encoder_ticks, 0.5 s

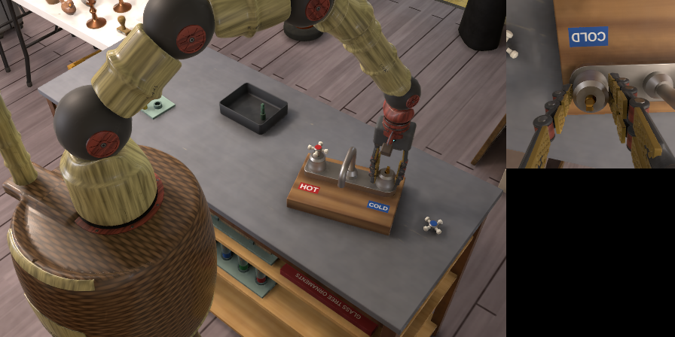R joints 31 51 31 63 0 34 -42, 614 -349 94, 0 0 -100, -19 98 -1, 48. Torso joints 431. Base. Camera -399 -636 1178, 57 40 -72, 54 -84 -4
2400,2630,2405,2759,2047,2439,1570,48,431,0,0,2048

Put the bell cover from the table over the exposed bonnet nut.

2400,2632,2404,2758,2048,2439,1569,64,431,0,0,2048
